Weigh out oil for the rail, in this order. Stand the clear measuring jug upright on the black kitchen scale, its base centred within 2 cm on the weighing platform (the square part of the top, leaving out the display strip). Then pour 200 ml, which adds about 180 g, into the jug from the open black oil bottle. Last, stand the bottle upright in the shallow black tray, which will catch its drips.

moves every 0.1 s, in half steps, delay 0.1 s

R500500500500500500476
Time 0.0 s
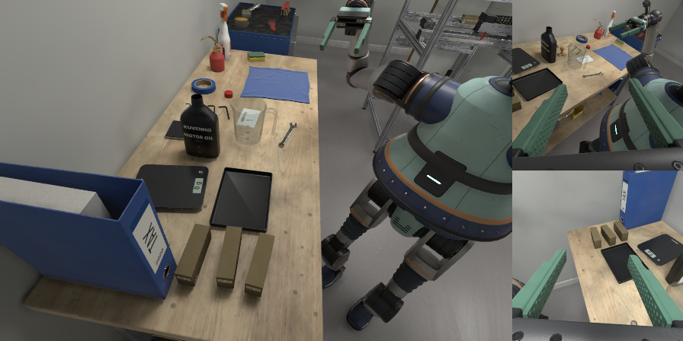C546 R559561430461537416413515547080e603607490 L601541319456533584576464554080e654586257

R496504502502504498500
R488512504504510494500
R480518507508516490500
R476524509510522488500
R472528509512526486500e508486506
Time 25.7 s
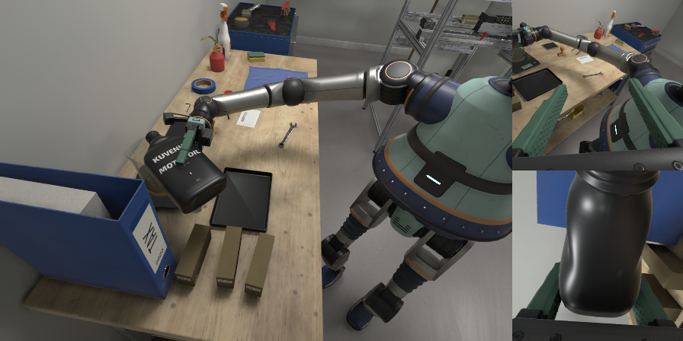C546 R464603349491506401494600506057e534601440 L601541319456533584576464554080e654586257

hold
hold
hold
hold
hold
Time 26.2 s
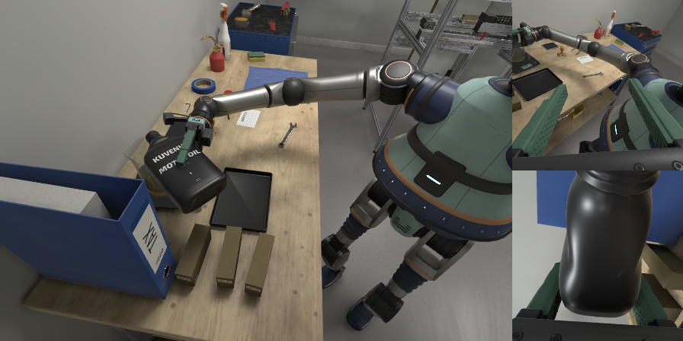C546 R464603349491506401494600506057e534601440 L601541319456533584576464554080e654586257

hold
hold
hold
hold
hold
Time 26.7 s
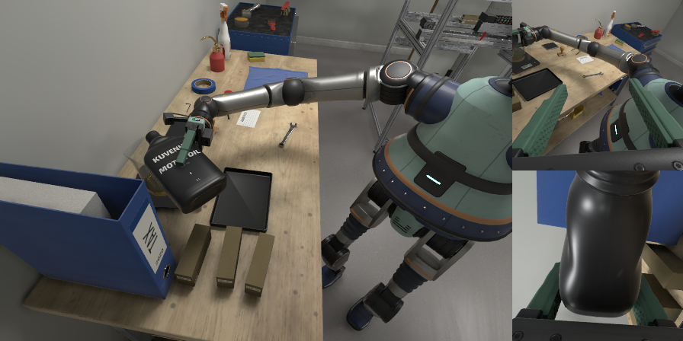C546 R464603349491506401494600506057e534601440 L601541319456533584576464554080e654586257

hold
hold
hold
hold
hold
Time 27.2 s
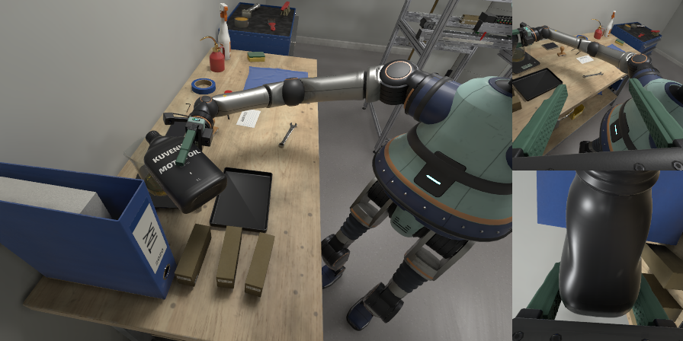C546 R464603349491506401494600506057e534601440 L601541319456533584576464554080e654586257

hold
hold
hold
hold
hold
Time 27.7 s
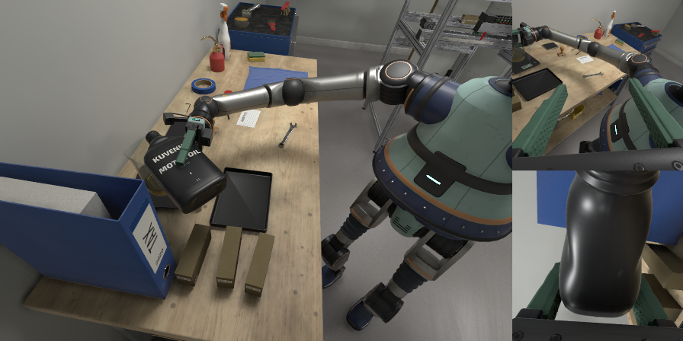C546 R464603349491506401494600506057e534601440 L601541319456533584576464554080e654586257

hold
hold
hold
hold
hold
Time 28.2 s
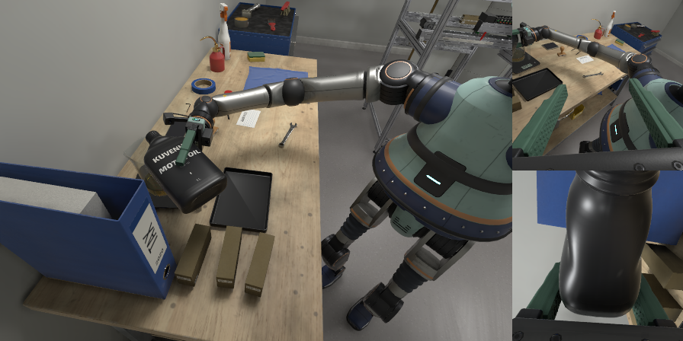C546 R464603349491506401494600506057e534601440 L601541319456533584576464554080e654586257

hold
hold
hold
hold
hold
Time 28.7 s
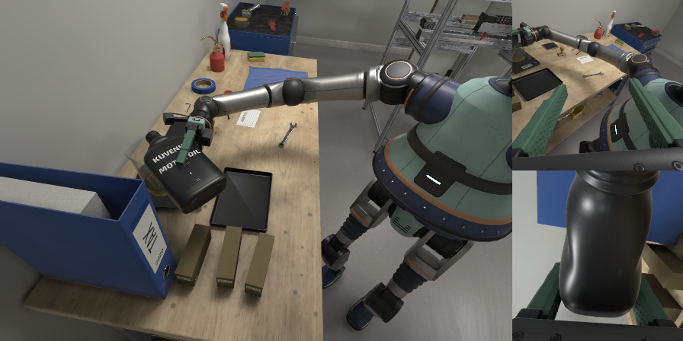C546 R464603349491506401494600506057e534601440 L601541319456533584576464554080e654586257

R500498502504500506500
R500500502512500514500
R498502504517500517500
R498502504519500519500
R498504504517500519500
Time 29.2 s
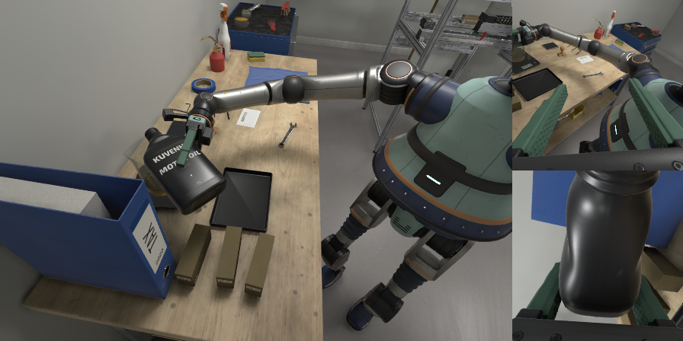C546 R464603349490513401486598515057e534598441 L601541319456533584576464554080e654586257

R498502504513500516500
R500502504
R500496502500500502500
hold
hold
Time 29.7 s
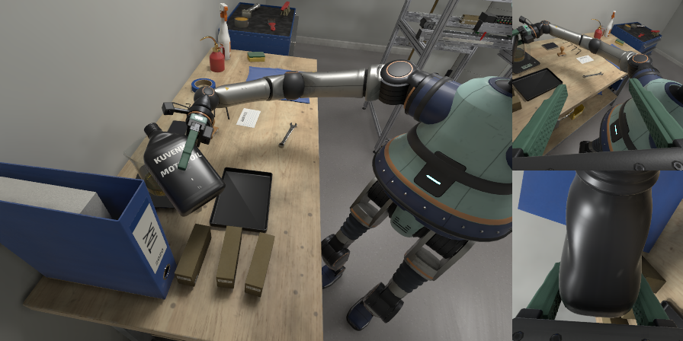C546 R463605350488523403475594525057e534596443 L601541319456533584576464554080e654586257

hold
hold
hold
hold
R498502502504500504500
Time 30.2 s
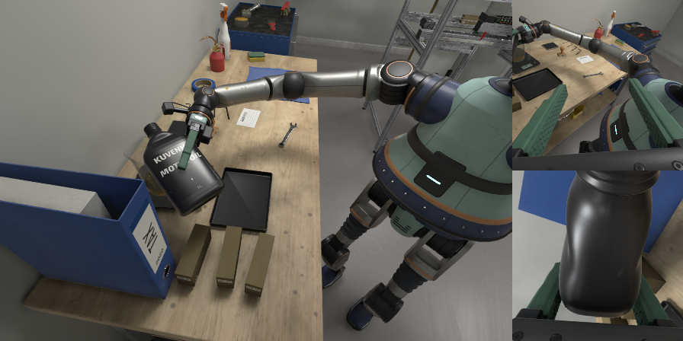C546 R463605350488523403475594525057e534596442 L601541319456533584576464554080e654586257

R496506506510500510500
R494510510515500516500
R492512512519500519500
R488512512521500523500
R490510512523498525500
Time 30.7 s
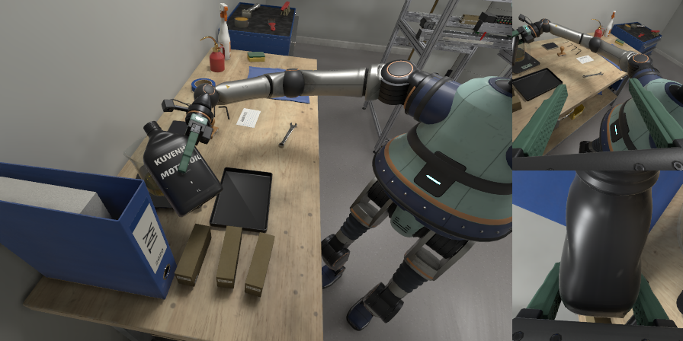C546 R462608351484533407465586536057e533594443 L601541319456533584576464554080e654586257

R496508514523498525500
R502502514523496525500
R516498513519492523500
R533498515519490525500
R545498519517486525500
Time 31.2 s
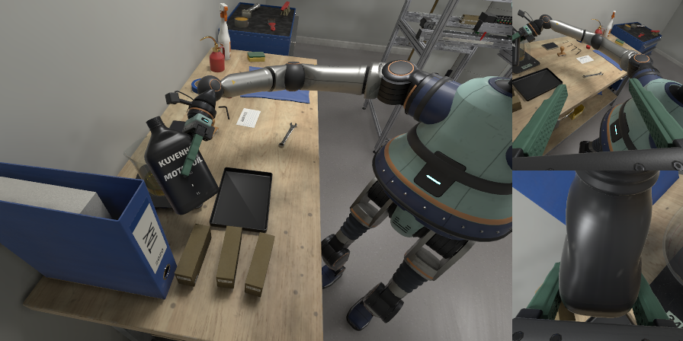C546 R462611355477548415445565552057e534590447 L601541319456533584576464554080e654586257

R553498520515482526500
R557500524515482524500
R559504524515480524500
R559508524515480526500
R559514526515480526500
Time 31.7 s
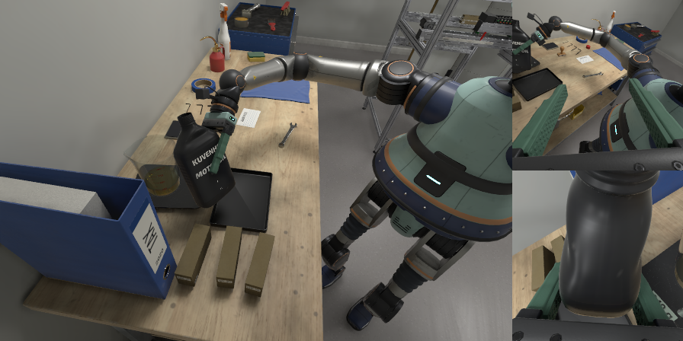C546 R476612361477556421423540551057e540587460 L601541319456533584576464554080e654586257

R561520526515480524500
R559524524515480524500
R553530522515482524500
R547530520513484520500
R539532517511486516500
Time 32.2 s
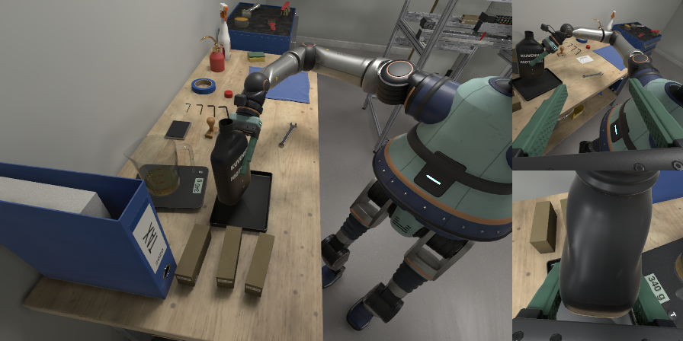C546 R491619367476562425409512540057e547584471 L601541319456533584576464554080e654586257

R526528513506490512500
R516526507504494506500
R508520504
R504510502
hold
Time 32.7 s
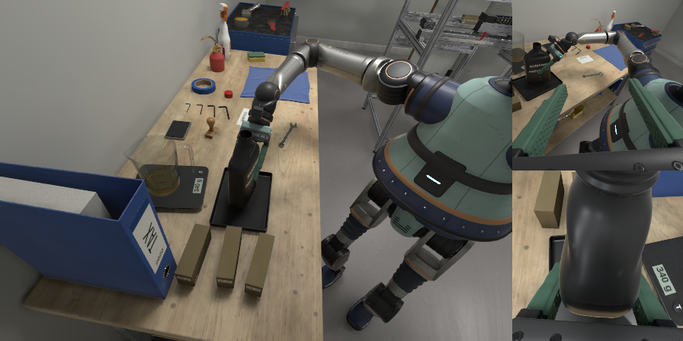C546 R497627370476564427405501533057e551583474 L601541319456533584576464554080e654586257

hold
R500498500500500502500
R500504500
R502508500
R502508502
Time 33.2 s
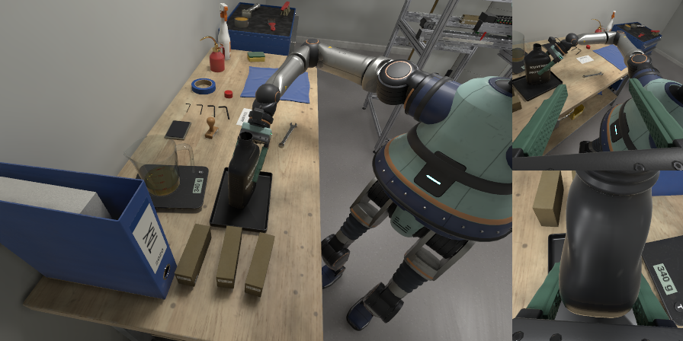C546 R497629370475564428406500533057e551583474 L601541319456533584576464554080e654586257

R500506502
R500506500
R502506500
R502508500
R502506500
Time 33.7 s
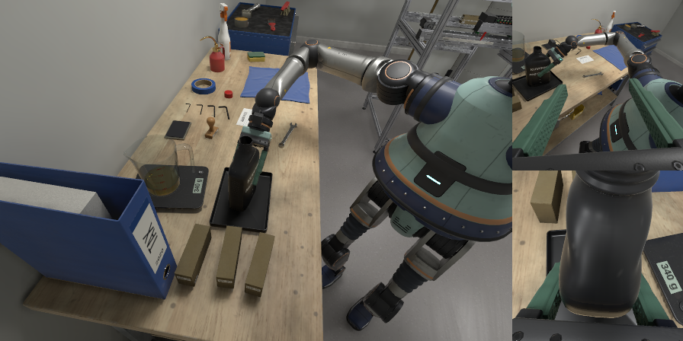C546 R497632370475564428406500533057e551583474 L601541319456533584576464554080e654586257

R502496500
hold
hold
hold
hold
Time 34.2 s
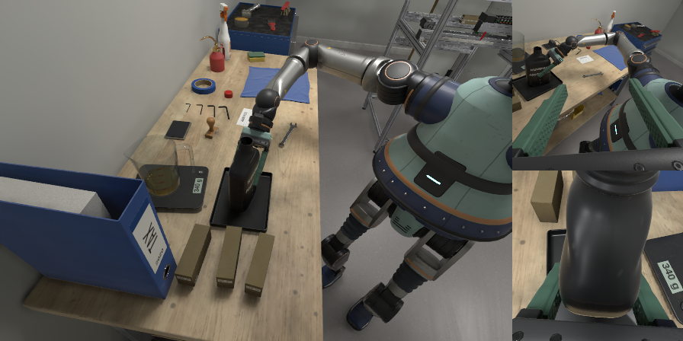C546 R497632370475564428406500533057e551583474 L601541319456533584576464554080e654586257

hold
R500500500500500500523
hold
hold
R500502502
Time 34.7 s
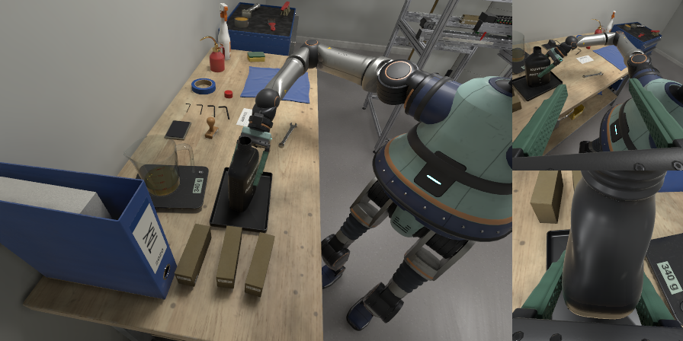C546 R497632370475564427406500533068e550583474 L601540319456533584576464554080e654586257

hold
hold
hold
hold
hold
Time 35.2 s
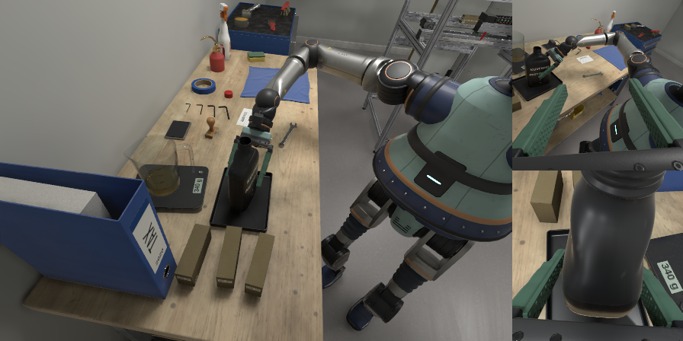C546 R497632370475564428406500533080e550583474 L601541319456533584576464554080e654586257

R504488508
R509472522
R511454536
R516440546
R518430551
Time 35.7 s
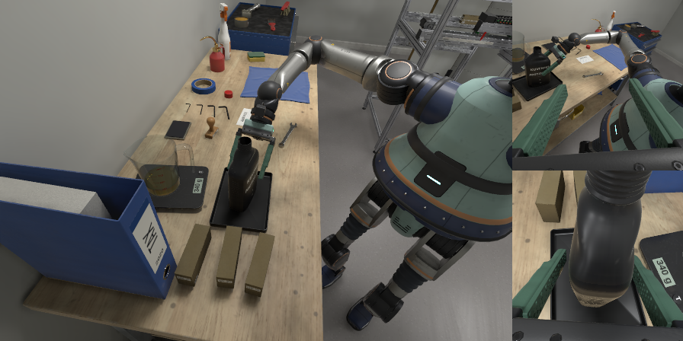C546 R499626375475564428406500533080e554580477 L601541319456533584576464554080e654586257

R520424555
R518424557500502500500
R518430553
R515442544
R511454534
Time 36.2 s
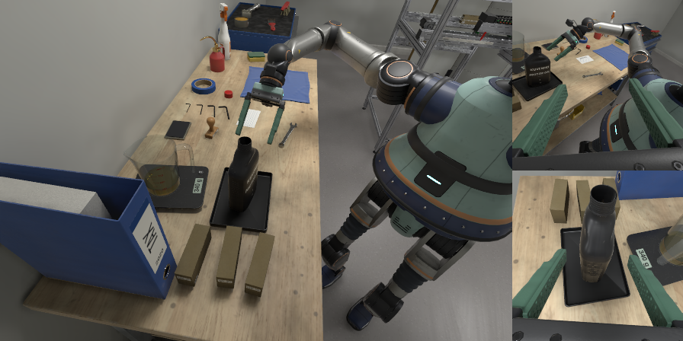C546 R504606390474564428406500534080e568571486 L601541319456533584576464554080e654586257

R507472520
R502488508
hold
hold
hold
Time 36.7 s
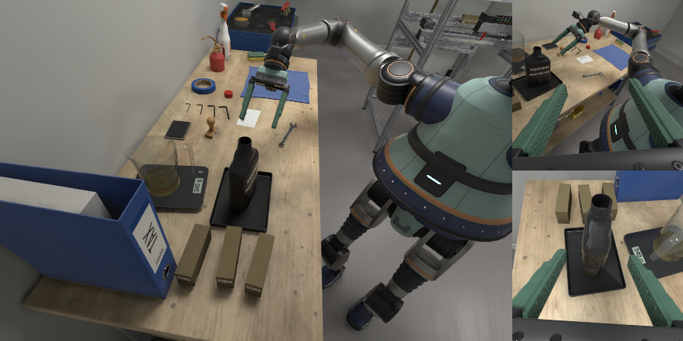C546 R506599395474564428406500533080e572569488 L601541319456533584576464554080e654586257

hold
R500502500
R498504500
hold
hold
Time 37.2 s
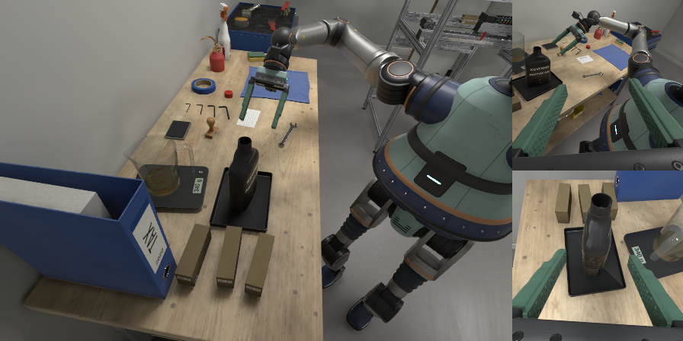C546 R506600395474564428406500533080e572570488 L601541319456533584576464554080e654586257

hold
hold
hold
hold
hold
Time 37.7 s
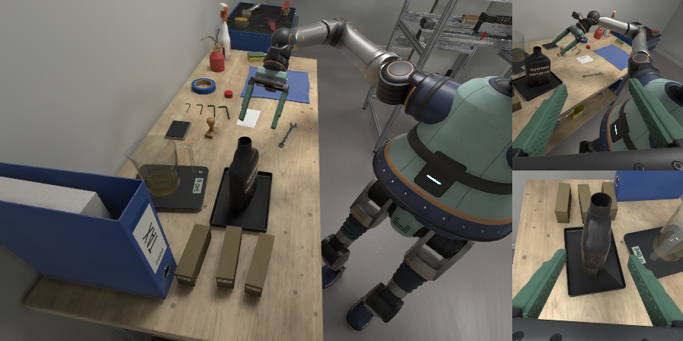C546 R506600395474564428406500533080e572570488 L601541319456533584576464554080e654586257

hold
hold
hold
hold
hold
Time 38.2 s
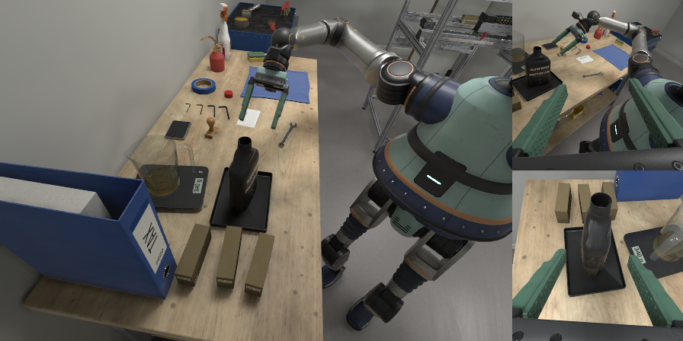C546 R506600395474564428406500533080e572570488 L601541319456533584576464554080e654586257

hold
hold
hold
hold
hold
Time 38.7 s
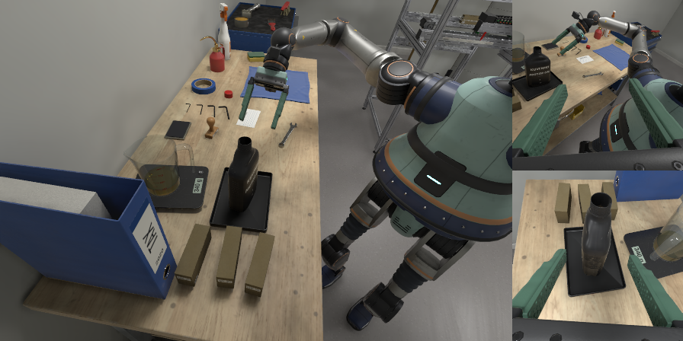C546 R506600395474564428406500533080e572570488 L601541319456533584576464554080e654586257

done
